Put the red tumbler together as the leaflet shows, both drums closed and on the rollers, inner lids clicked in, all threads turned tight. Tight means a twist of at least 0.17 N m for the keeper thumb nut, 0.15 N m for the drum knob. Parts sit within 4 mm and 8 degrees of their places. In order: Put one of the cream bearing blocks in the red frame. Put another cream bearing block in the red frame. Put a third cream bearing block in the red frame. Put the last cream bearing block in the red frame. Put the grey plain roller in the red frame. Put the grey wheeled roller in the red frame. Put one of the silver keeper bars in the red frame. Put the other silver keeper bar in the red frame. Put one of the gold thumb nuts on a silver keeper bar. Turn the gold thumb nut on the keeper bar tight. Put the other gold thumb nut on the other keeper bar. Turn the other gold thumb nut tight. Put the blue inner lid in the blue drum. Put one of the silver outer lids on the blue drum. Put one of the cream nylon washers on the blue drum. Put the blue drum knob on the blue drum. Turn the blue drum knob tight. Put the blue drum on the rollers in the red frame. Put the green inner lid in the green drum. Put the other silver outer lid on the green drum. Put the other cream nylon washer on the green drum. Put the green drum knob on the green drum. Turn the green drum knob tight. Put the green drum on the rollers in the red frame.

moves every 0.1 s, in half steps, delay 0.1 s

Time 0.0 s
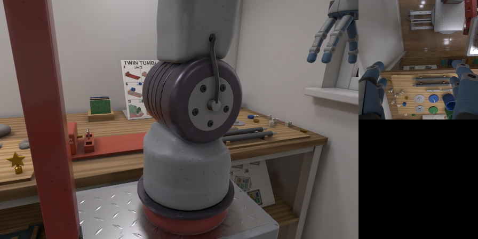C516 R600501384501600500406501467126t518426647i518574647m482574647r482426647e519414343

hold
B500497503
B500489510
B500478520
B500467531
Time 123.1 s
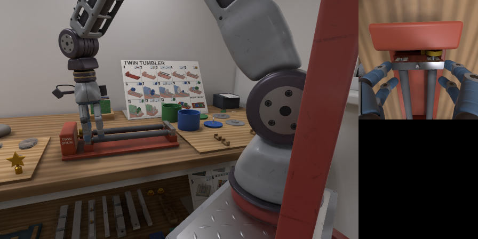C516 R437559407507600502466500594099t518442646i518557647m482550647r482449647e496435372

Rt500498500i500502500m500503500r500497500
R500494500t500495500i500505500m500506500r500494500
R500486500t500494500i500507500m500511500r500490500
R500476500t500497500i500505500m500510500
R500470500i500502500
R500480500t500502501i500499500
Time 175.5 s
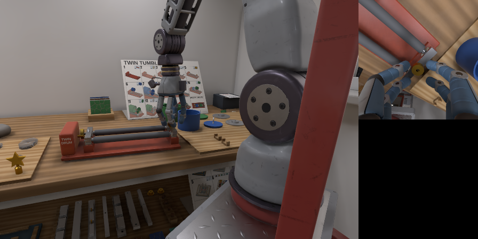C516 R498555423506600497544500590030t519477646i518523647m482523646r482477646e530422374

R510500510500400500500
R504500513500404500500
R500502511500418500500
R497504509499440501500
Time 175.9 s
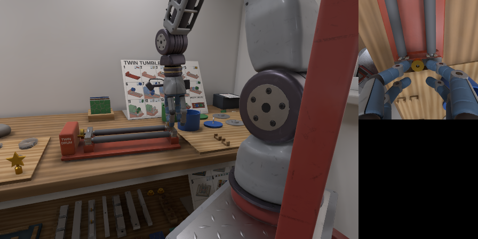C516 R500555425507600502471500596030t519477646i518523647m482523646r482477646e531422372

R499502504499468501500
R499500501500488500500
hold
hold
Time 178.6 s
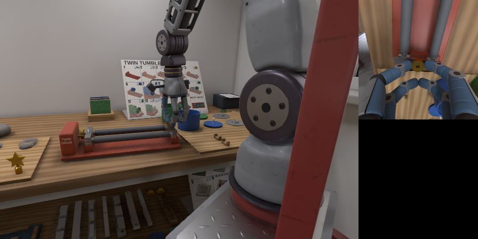C516 R500556426506600503456500590022t519482646i518519647m482507642r482493642e531422373

Rt500497499i500502499m500502500r500498500
Rm500502500r500498500
Rt500499500
Ri500501500m500507502r500493502
Rt500500501i500501501m500510503r500490503
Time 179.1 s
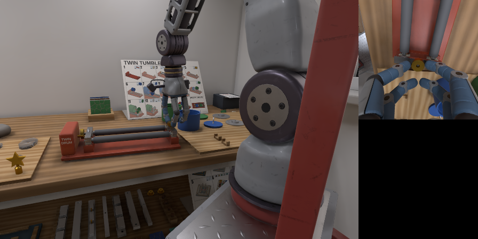C516 R500556426506600503456500590027t519479645i518521646m482509642r482491642e531422373

Rm500510504r500490504
Rt499499501m500508503r500493503
Rr500495502
Rt500500501i500499500m500500501r500500501
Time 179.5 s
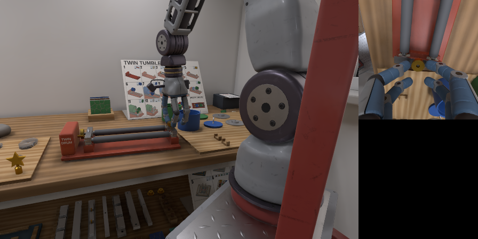C516 R500556426506600503456500590028t519478646i518522647m482520646r482480646e531422373

R501500501500496500500t500504500i500495500m500496500r500504500
R500500503500492500500t500505500m500495500r500505500
Rt500505500i500495500m500495500r500505500
R500500500t500505498i500494498m500494498r500506498
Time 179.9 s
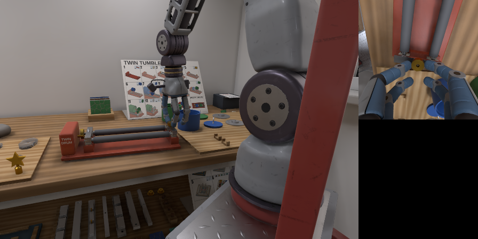C516 R500556426506600503453500588023t518480647i518519647m482517647r482483647e531422373

Rt500515493i500479491m500480491r500520491
Rt500525487i500466481m500469482r500531482
Rt500527486i500462478m500470481r500530481
R500500500500502500500t500527486i500461477m500475484r500525484
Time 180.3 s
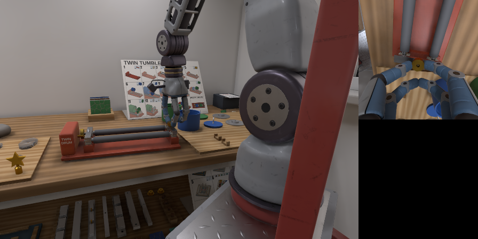C516 R500556426506600503453500588019t519483646i518517646m482505641r482495641e531422373

R500498500500506500500i500462478m500475485r500525485
R499498499500510500500
R499498499500510500500
R500498500500508500500
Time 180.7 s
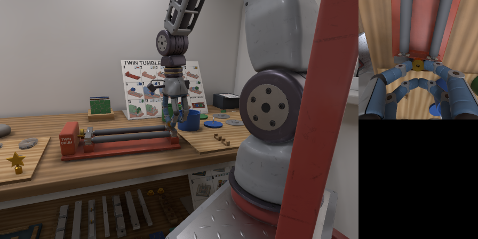C516 R500556426506600503457500590018t519483646i518517646m482505642r482495642e531422373

hold
R500498500500502500500
hold
hold
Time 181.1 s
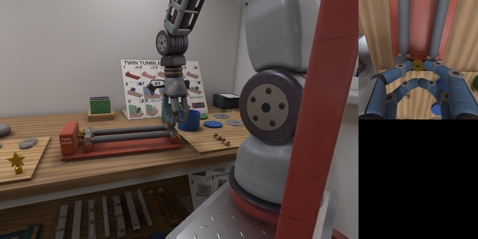C516 R500556426507600503460500592018t519483646i518516646m482505642r482495642e531422373

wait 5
R501498499500506500500
R500498497500512500500
R500498497500510500500
hold
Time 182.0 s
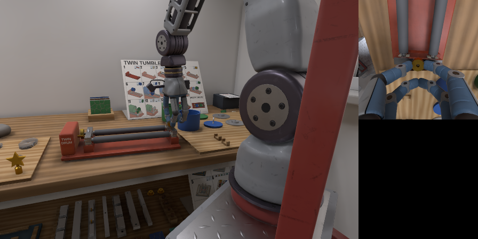C516 R500556426507600503464500593017t519483646i518516646m482505642r482495642e531422373

R500498500
hold
Rt500520491i500471485m500481489r500519489
Rt500507498i500489497m500493497r500507497
Rt500499500i500500501m500500501r500500501
Ri500501500m500501500r500499500
Rt500500499
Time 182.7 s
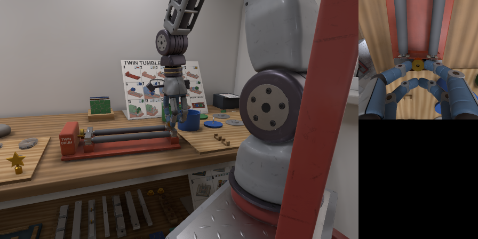C516 R500556426507600502466500594021t518481646i518518647m482506643r482494643e531422373

Rt500500499i500500499m500500499r500500499
Rt500498499i500502499m500502499r500498499
Rt500497500i500503500m500503500r500497500
Ri500503500m500502500r500498500
Ri500501500m500507502r500493502
Rt500500501i500501500m500510503r500490503
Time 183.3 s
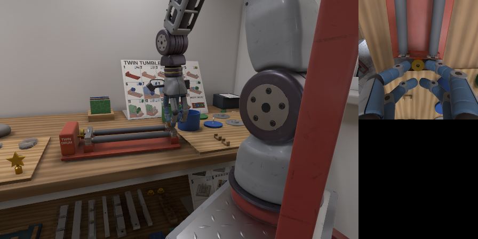C516 R500556426507600502466500594027t518478646i518521646m482509642r482491642e531422373

Rt500500501m500510503r500490503
Rm500508502r500492502
hold
Rm500503501r500497501
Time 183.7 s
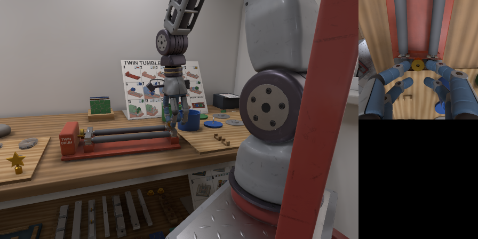C516 R500556426507600502466500594028t518478647i518522646m482519645r482481645e531422373

hold
Rt500499500
hold
R500502500
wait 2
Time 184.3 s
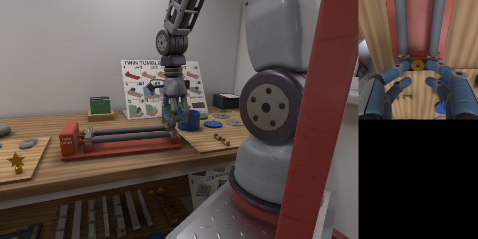C516 R500556426507600502466500594029t518477647i518522646m482522646r482478646e531422373

hold
Rt500504500i500498500m500497500r500503500
Rt500505500i500496500m500496500r500504500
Rt500505500m500496500r500505500
Rt500505500i500496500m500496500r500505500
R500500500500502500500t500500499i500496500m500496500r500504500
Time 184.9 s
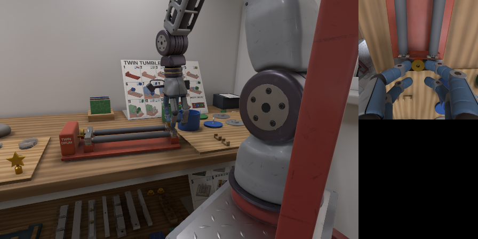C516 R500556426507600502466500594022t518481647i518519646m482519646r482481646e531422373

R501500499500508500500t500506498i500492498m500493498r500507498
R501500496500534500500t500517492i500478490m500479490r500521490
R501500490500562500500t500526487i500466481m500468481r500532481
R500500489500574500500t500527486i500463478m500472482r500528482
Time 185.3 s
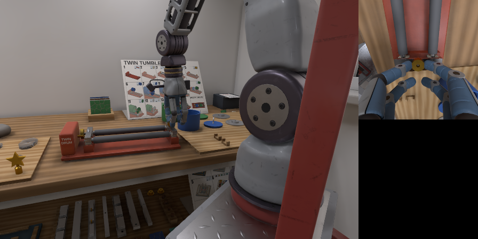C516 R500556425507600501477500597019t518483646i518517646m482510644r482491644e531422373

R500498489500572500500t501527486i500463479m500475485
R501498493500546500500r500524485
hold
hold
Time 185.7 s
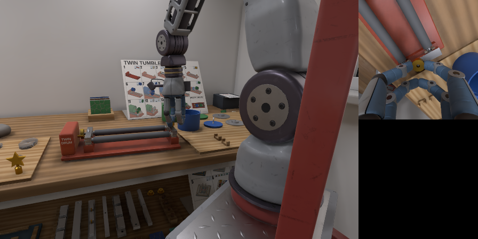C516 R501556423507600498523500597017t518484646i518517646m482505641r482495641e531422373

hold
R500498500500502500500t500514495i500480492m500487494r500513494
Rt499500500i500499500m500499500r500501500
Rt500499500i500501500m500501500r500500499
Rr500500499
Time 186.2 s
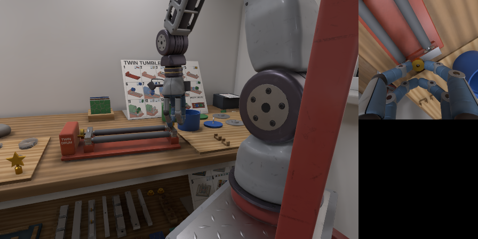C516 R501556423507600498524500597020t517483646i518518646m482506642r482494642e531422373

R500494500t501500499m500500499r500500499
R500486500t500500499i500500499m500500499r500499500
R500478500t500496499i500504499m500505500r500495500
R503472500t501491500i500509500m500514503r500486503
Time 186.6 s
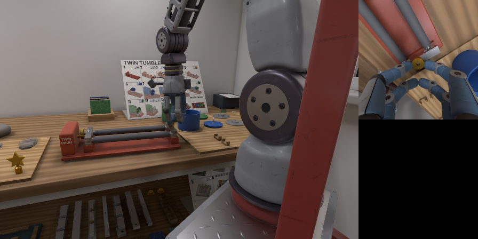C516 R501554423507600498524500597021t518482646i518519646m482507642r482492642e531422372

R521470507501496499500t501490501i500510501m500518504r500482504
R545472514503492497500m500516504r500485504
R579478522503486494500i500503501m500510502r500490502
R606486526504482493500
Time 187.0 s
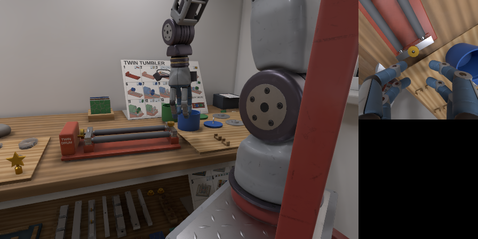C516 R508548425508600500520498598041t518472646i518529646m482525646r482475646e536420367

R622494530504480490500
R626498534504478490500m500502500
R629502534504478490500r500499500
R629504534504478487500
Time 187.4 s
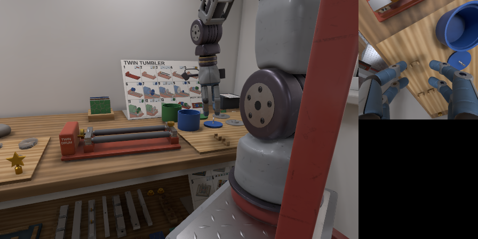C516 R534546432514599504505495600042t518471646i518529647m482528646r482472646e543418364

R629506534504478487500
R629508534503478489500
R631510532503478489500
R629512534503478486500
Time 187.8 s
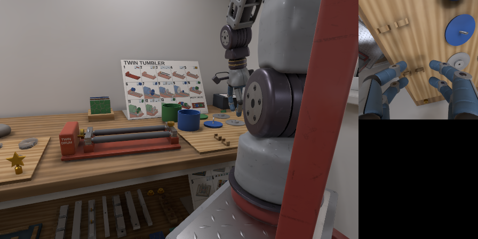C516 R562548439520598509488493599042t518471646i518529647m482529646r482471646e549419367

R628512532503478486500
R626514534503478486500
R629516534503478486500
R628518535503480486500
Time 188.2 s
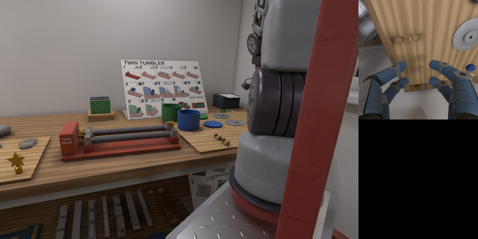C516 R590550446527595515471494596042t518471646i518529647m482529646r482471646e557421374

R628520535500480486500
R626522534500480486500
R625528532500480486500
R615532531501482487500
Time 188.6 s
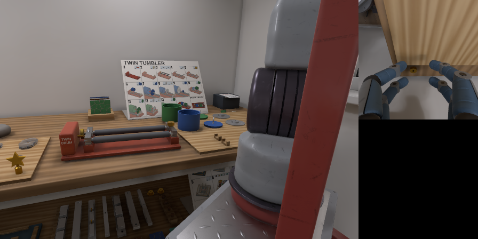C516 R618555453533592519457497590042t518471646i518529647m482529646r482471646e568425384

R588534524501486490500
R560532516501490493500
R530522510500494494500
hold
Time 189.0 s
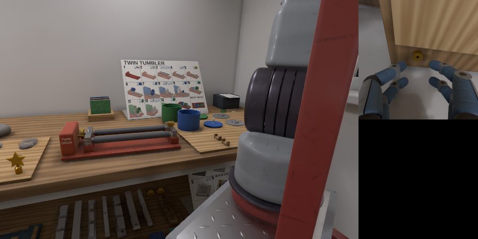C516 R635562458537590522449500586042t518471646i518529647m482529646r482471646e579432392

hold
hold
R499510501500506500500t500501500i500498500m500499500r500501500
R499522501500510500500t500504500i500496500m500496500r500504500
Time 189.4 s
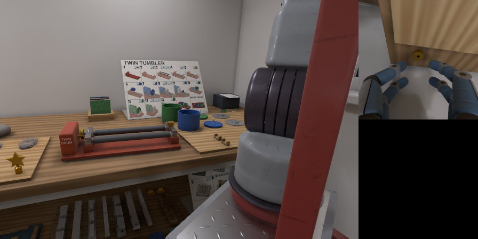C516 R636562458538590522449500586042t518471646i518529647m482529646r482471646e580433393

R500528500t500507499i500489498m500490498r500510498
R499524499t500501500i500499500m500500501r500501500
R500518500t500501500i500499500m500500501r500501500
R500514500t500499501i500503501r500497501
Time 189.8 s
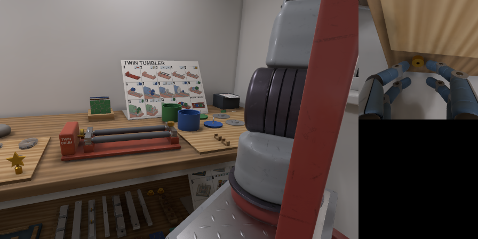C516 R635567458539590521452500588032t518475646i518523646m482525646r482477646e582435396

hold
hold
hold
Rt500504500i500496500m500496500r500503500
Rt500506500i500495500m500494500r500504500
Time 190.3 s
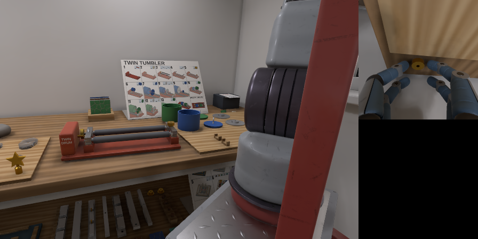C516 R635569458538590521452500588034t518475647i518525647m482526647r482475646e582436397

Rt500506500i500494500r500505500
Rt500504500i500495500m500495500r500504500
Ri500498499m500498499r500501500
Rt500505499i500494498m500493498r500505499
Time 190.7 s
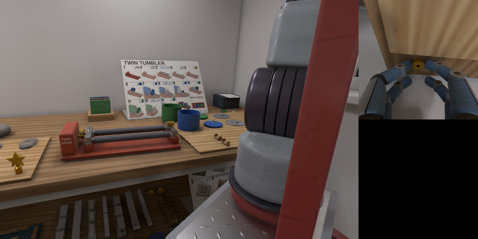C516 R635569458538590521452500588022t518481647i518519647m482520647r482479646e582436397

R500496500t500505498i500493498m500493498r500506498
R500488500t500506498i500492498m500494498r500506498
R500480500m500496499r500504499
R500474500t500504499i500493498m500499500r500501500
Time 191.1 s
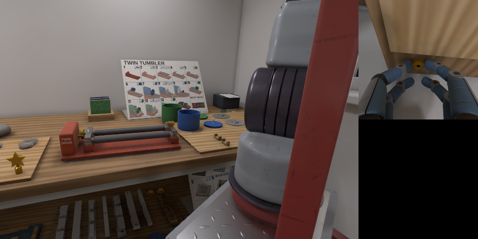C516 R635568458539590521452500588020t518483647i518518647m482513645r482485645e582436396

R489470497499496501500i500495499m500501501r500499501
R466468492496488501500t500503499m500502501r500498501
R436470485490478502500i500496499m500502501r500497501
R406470476484468504500i500496499m500502501
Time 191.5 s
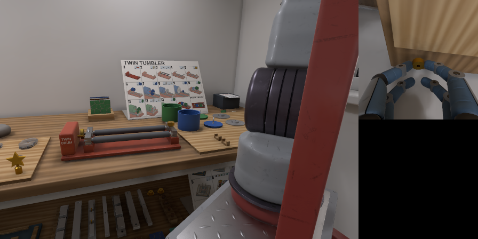C516 R632561457537590521448501586020t518483647i518519647m482513645r482485645e578432392

R386474470482460507500t500502499i500497499m500502500
R375478468482456507500m500502500
R371482466482454507500r500499500
R371482466485452507500
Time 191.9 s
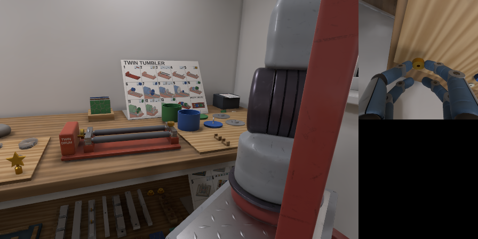C516 R609556451528594519427509567021t518483647i518519647m482515646r482483646e567425383

R371484466485452507500t500503499i500495498m500499500r500501500
R369486468486452509500t500504499i500493498m500497499r500503499
R369488468487452510500t500505499i500492498m500496499r500504499
R369488468487452510500i500493498
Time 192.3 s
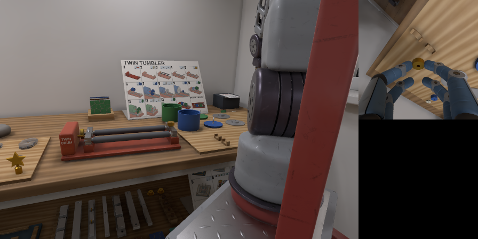C516 R580552444518597517407511536020t518483647i518518647m482515646r482484646e556420373

R369490468489452511500t500504499i500494498m500499500r500501500
R369490468490450510500t500503499i500495499m500501501r500498501
R371490466493450510500i500496499m500503501r500497501
R369490468494450511500i500497499
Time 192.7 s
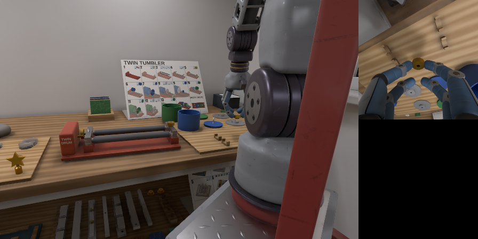C516 R552550437506599513400506500020t518483647i518518647m482512645r482486645e549418364

R369490468496450513500t500502499r500498500
R368492466496452513500r500498500
R368492466497452511500i500497499m500501500
R369492468499450513500
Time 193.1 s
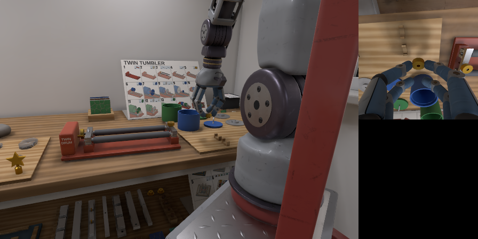C516 R523548429495599511407499464021t518482647i518519647m482515646r482483646e545417360

R369494468500450514500m500501500
R368494469503450514500
R367496468503452514500i500496499r500501500
R367496468504452516500t500503499i500495498m500499500
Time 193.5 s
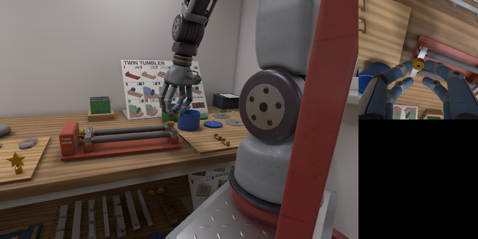C516 R494546422483598507426492433021t518482647i518519647m482516646r482482646e540418360

R368498466507452515500m500498499r500502499
R368498466507452515500
R368500469509452517500m500499500r500501500
R368502469512452517500t500504499i500495499m500499500
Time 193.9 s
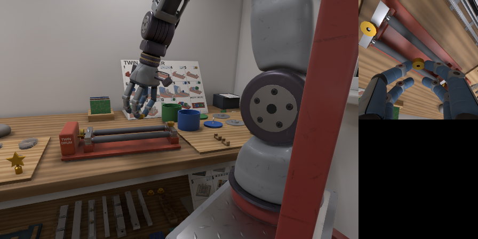C516 R466545415472596504456490411020t518482647i518518647m482514645r482484645e531420364

R371506469512454517500i500494498m500498500r500502500
R375510470513456515500m500499500r500501500
R394514474511464514500t500503499i500495499
R422520480509474511500i500496499m500502500r500499500
